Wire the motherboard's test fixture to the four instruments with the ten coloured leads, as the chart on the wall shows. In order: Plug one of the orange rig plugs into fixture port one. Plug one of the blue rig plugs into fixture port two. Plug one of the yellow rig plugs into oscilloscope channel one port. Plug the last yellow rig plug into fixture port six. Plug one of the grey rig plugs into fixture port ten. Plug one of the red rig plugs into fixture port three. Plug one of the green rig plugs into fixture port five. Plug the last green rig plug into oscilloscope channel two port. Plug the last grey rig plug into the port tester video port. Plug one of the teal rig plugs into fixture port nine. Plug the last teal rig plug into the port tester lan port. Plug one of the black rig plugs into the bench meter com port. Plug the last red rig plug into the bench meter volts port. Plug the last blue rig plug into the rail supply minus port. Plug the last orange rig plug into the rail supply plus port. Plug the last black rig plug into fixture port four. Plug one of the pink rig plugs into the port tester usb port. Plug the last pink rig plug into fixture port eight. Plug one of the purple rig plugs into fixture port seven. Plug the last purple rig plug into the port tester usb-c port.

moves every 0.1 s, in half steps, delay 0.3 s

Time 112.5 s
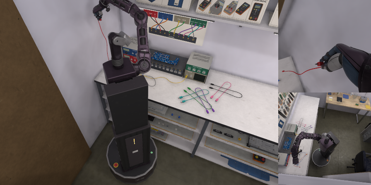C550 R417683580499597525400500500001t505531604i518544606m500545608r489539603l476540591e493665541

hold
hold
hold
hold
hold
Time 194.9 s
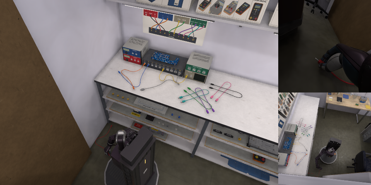C550 R394999468510597476424491435007t514529605i518549606m503547606r490541603l477542592e454942487

hold
hold
hold
hold
R500498500
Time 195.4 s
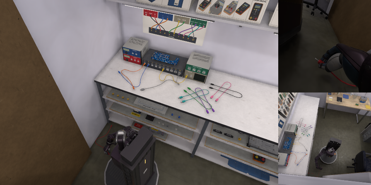C550 R394999468514596474424494435007t514528605i518548606m503547606r490541603l477542592e454939490

R500494500e498492502
R500486500e498484502
R500478500e498476500
R500470500e498472498
R500464500e498464498
R500458498e498458498
R500452500e500454500
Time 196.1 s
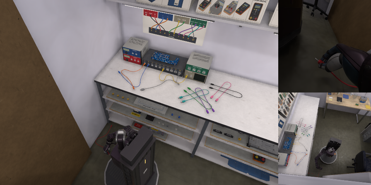C550 R394999468514596474424494435007t514528605i518548606m503547606r490541603l477542592e454937490

R500446500e502450504
R500440500e506446508
R500444500e504448506
R500448500e502450504
R500452500e500454500
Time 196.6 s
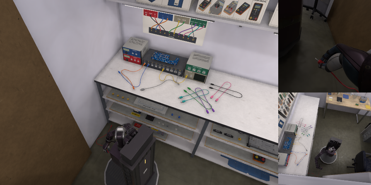C550 R394999468514596474424493435007t514528605i518548606m503547606r490541603l477542592e454926491

R500452500e500454500
R502454500e500454500
R500452498e500454500
R500454500e498454498
R500452500e498454498
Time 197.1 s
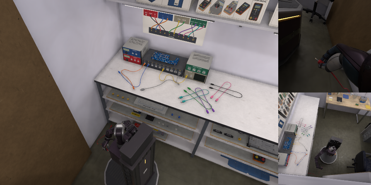C550 R394994468514596474424493435007t514528605i518548606m503547606r490541603l477542592e454914492

R500452500e500452500
R500452498e500454500
R500452500e500452502
R500452500e500454500
R500454500e498454500
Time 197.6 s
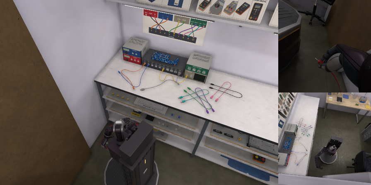C550 R394983468514596474424493435007t514528605i518548606m503547606r490541603l477542592e454902491

R500452498e500454500
R500452498e500454500
R500452500e500454498
R500454500e498454498
R500450500e500452502
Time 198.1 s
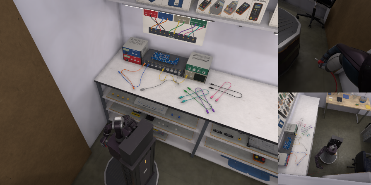C550 R394971468514596474424493435007t514528605i518548606m503547606r490541603l477542592e454891492

R500452498e500454502
R500454500e500454500
R500454500e500454500
R500454500e500456500
R500454498e500456500
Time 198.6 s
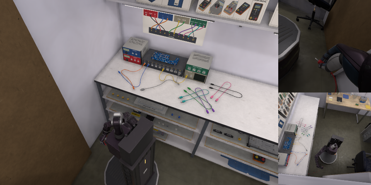C550 R394959468514596474424493435007t514528605i518548606m503547606r490541603l477542592e454879492

R500452498e500454500
R500452498e500452500
R500454500e498454498
R500452500e498454500
R500452498e500452500
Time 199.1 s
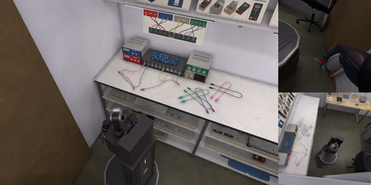C550 R394948468514596474424493435007t514528605i518548606m503547606r490541603l477542592e454868492

R500452500e500452500
R500452500e500452500
R500452498e500454500
R500454498e500454500
R500454500e500454500
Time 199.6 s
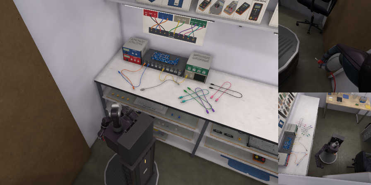C550 R394936468514596474424493435007t514528605i518548606m503547606r490541603l477542592e454856491

R500458500e498456498
R500462498e496460494
R500470498e494466490
R500476498e496474494
R500484498e498484498
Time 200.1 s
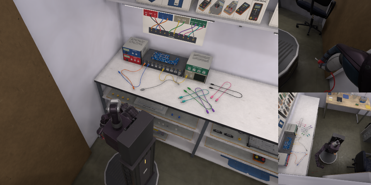C550 R394926468514596474424493435007t514528605i518548606m503547606r490541603l477542592e454845491

hold
hold
hold
hold
R500492500
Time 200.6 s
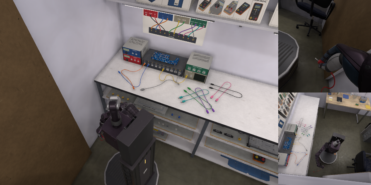C550 R394922468514596474424493435007t514528605i518548606m503547606r490541603l477542592e453839490

R500484500e500486502
R500472500e498472500
R498460498e498460498
R500450498e502454502
R500442498e506448508
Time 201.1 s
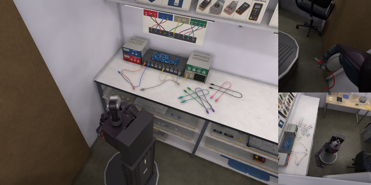C550 R394920468514596474424493435007t514528605i518548606m503547606r490541603l477542592e454838491

R500442498e506448508
R500446498e502450504
R500452500e500454500
R500454500e500454500
R500452498e500454500
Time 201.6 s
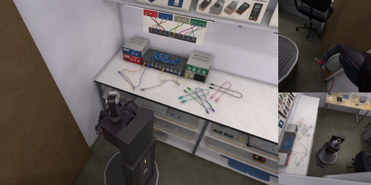C550 R394907468514596474424493435007t514528605i518548606m503547606r490541603l477542592e454827492

R500450498e500452500
R500452498e500452500
R500454498e500454500
R500454500e500454500
R500452500e500454500
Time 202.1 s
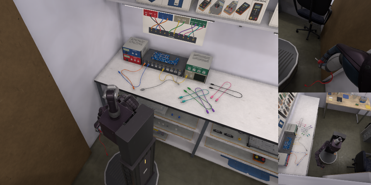C550 R394895468514596474424493435007t514528605i518548606m503547606r490541603l477542592e454815492

R500452500e500454500
R500454498e500454500
R500454498e498454498
R500456498e498454496
R500460498e494456494
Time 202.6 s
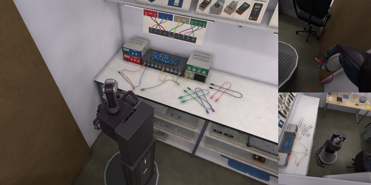C550 R394884468514596474424493435007t514528605i518548606m503547606r490541603l477542592e454804492

R500470498e494466492
R500482498e496480496
Re500494498
hold
hold
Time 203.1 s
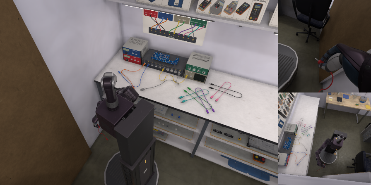C550 R394875468514596474424493435007t514528605i518548606m503547606r490541603l477542592e453793490

hold
hold
hold
hold
hold
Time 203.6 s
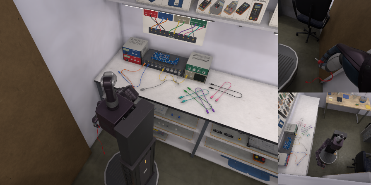C550 R394875468514596474424493435007t514528605i518548606m503547606r490541603l477542592e453792490

hold
hold
hold
hold
hold
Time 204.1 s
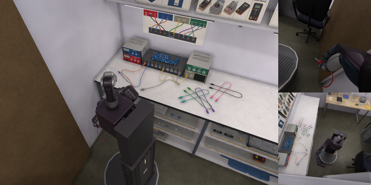C550 R394875468514596474424493435007t514528605i518548606m503547606r490541603l477542592e453792490

hold
hold
hold
hold
hold
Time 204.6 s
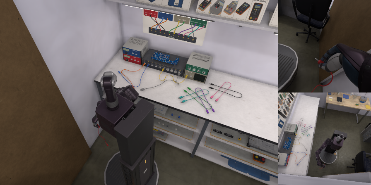C550 R394875468514596474424493435007t514528605i518548606m503547606r490541603l477542592e453792490

hold
hold
hold
hold
hold
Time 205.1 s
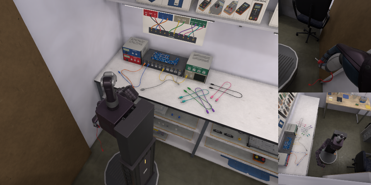C550 R394875468514596474424493435007t514528605i518548606m503547606r490541603l477542592e453792490

hold
hold
hold
hold
hold
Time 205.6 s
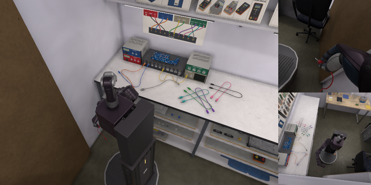C550 R394875468514596474424493435007t514528605i518548606m503547606r490541603l477542592e453792490

hold
hold
hold
hold
hold
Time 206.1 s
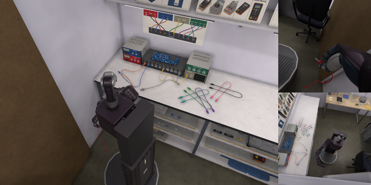C550 R394875468514596474424493435007t514528605i518548606m503547606r490541603l477542592e453792490

hold
hold
hold
hold
hold
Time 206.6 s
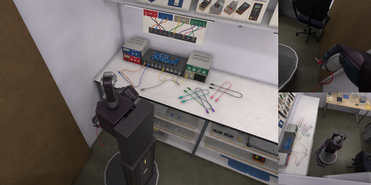C550 R394874468514596474424493435007t514528605i518548606m503547606r490541603l477542592e453792490

R498478498500504498500
R496456498498508496500
R494428498498514494500
R492410498496518492500t501523491i499487495m501493497
R492388496496522492500t501525490i499486495e526432563
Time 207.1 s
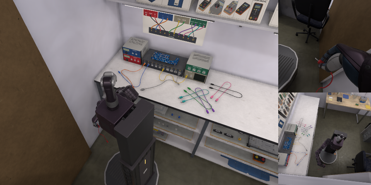C550 R394872468514595474423494436007t514528605i518548606m503547606r490541603l477542592e454792491

R490374496494524490500t502527488i499484494m501492496e524424563
R490366496492526490500m501491496e523420557
R492366496490526490500e523426545
R492366496488526492500r500498499l500499500e523430537
R492366494488526492500e521434531
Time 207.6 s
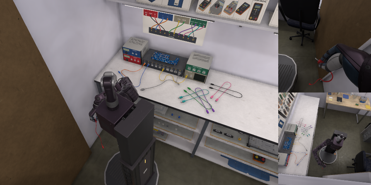C550 R392847468516594468413498450006t514529605i519548606m503547606r490541603l477542592e461778504

R492366494486528492500e521436527
R494366494486528492500e523438523
R494368496486528494500e524440519
R494368496484526496500e524444515
R494368494484526498500
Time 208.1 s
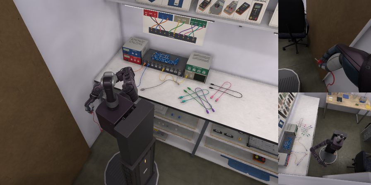C550 R390814467513589457404500472006t515529605i519548606m504547606r489541603l476541592e466761513

R496368492484526498500
R496368492484524500500
R496368494484524500500
R496368492486522500500e510446504
R496366492486522502500
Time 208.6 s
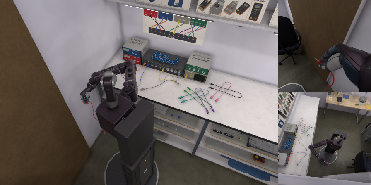C550 R389781466504583444400501494006t515529605i519548606m504547606r489541603l476541592e471747517

R496368490488518502500
R498368492488516502500
R496366490490514502500e492440496
R496368490490514502500
R496368488492512502500
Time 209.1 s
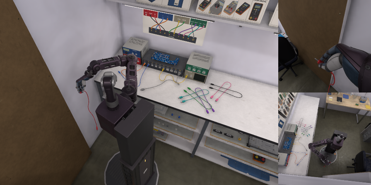C550 R387749464492576435401500512006t515529605i519548606m504547606r489541603l476541592e473734518

R498368490492510502500
R498368488492508502500
R498366488492508502500e477434479
R496368488494508502500e475432475
R498370488496508502500e473428469
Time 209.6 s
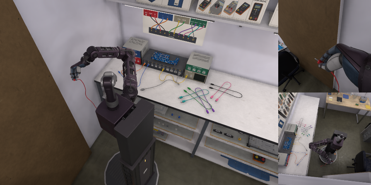C550 R386716462484571431403500523006t515529605i519548606m504547606r489541603l476541592e469720516

R498386488496506502500e479436469
R498404490496504502500e491438468
R498430492e497454474
R500452494498502500500t500521492i498487495m500492496e503464480
R500474496
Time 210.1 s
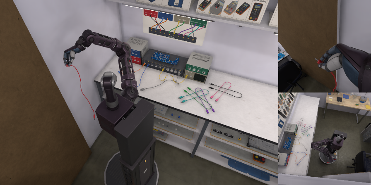C550 R386685460479567429404500528006t515529605i519548606m504547606r489541603l476541592e463703509

hold
hold
hold
hold
hold
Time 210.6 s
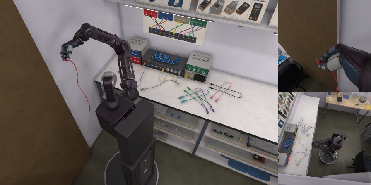C550 R386677460479566428404501529007t514528605i519548606m504547606r489541603l476541592e462695505

R498500496
hold
hold
R500500496
B503500495
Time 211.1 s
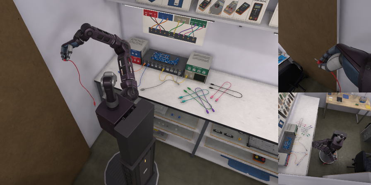C550 R386677460478566428404501529007t514528605i519548606m504547606r489541603l476541592e462695505

B507501487
R498500498 B513502478
B518502469
B523502461
B528503452
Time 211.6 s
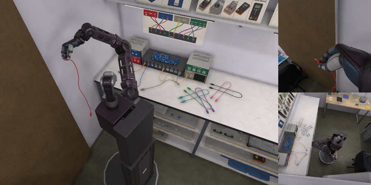C550 R386677462477566429405501532007t514528605i519548606m504547606r489541603l476541592e463695506

B532504445
B535503439
B539503432
B543503426
B544504424
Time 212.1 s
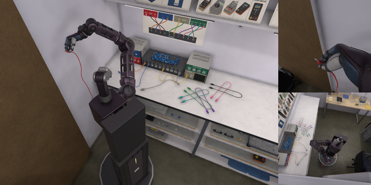C550 R386677482465566434412501547007t514528605i519548606m504547606r489541603l476541592e469695511

B546504421
B548503417
B548503417
B549503416
B548504418
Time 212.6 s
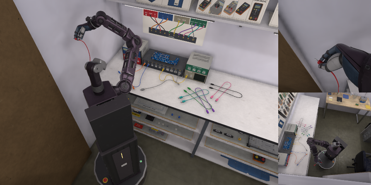C550 R393677514448566446428501570007t514528605i519548606m504547606r489541603l476541592e481695519

B547503419
B545503422
B542503427
B539504433
B536503438
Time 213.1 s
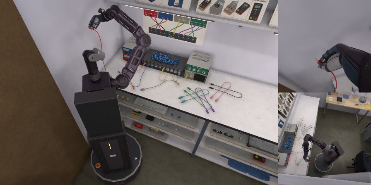C550 R412677545434566464453501588007t514528605i519548606m504547606r489541603l476541592e497695523

B532503444
B527503453
B523503461
B518502468
B513501477
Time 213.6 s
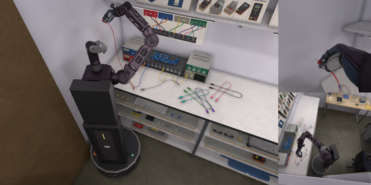C550 R432677564428566480475501597007t514528605i519548606m504547606r489541603l476541592e510695523

B508501486
hold
hold
hold
hold
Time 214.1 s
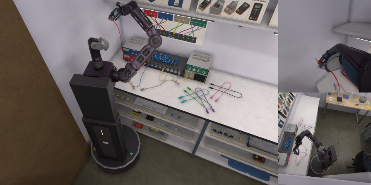C550 R441677570426566487483501599007t514528605i519548606m504547606r489541603l476541592e515695522

hold
hold
hold
hold
hold
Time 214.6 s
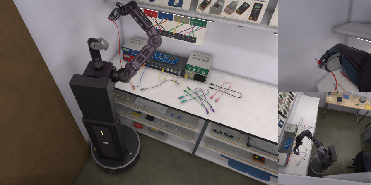C550 R440677569426566487483501599007t514528605i519548606m504547606r489541603l476541592e515695522

hold
hold
hold
hold
hold
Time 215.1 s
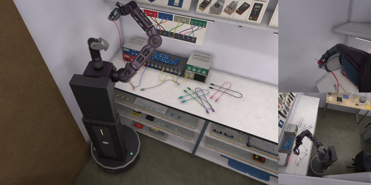C550 R440677569426566487483501599007t514528605i519548606m504547606r489541603l476541592e515695522

hold
hold
hold
hold
hold
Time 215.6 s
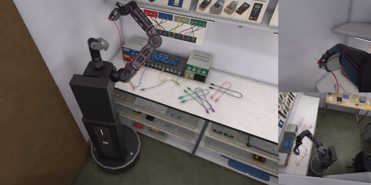C550 R440677569426566487483501599007t514528605i519548606m504547606r489541603l476541592e515695522

hold
hold
hold
hold
hold
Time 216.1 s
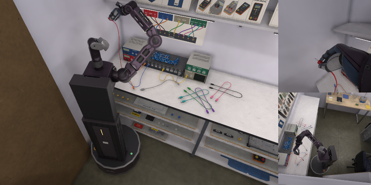C550 R440677569426566487483501599007t514528605i519548606m504547606r489541603l476541592e515695522

hold
hold
hold
hold
hold
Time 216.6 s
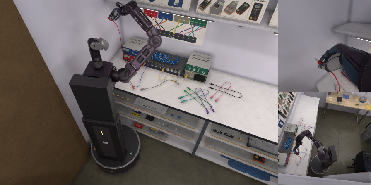C550 R440677569426566487483501599007t514528605i519548606m504547606r489541603l476541592e515695522

hold
hold
hold
hold
hold
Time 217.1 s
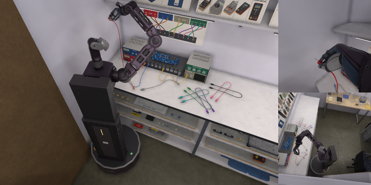C550 R440677569426566487483501599007t514528605i519548606m504547606r489541603l476541592e515695522

hold
hold
hold
hold
hold
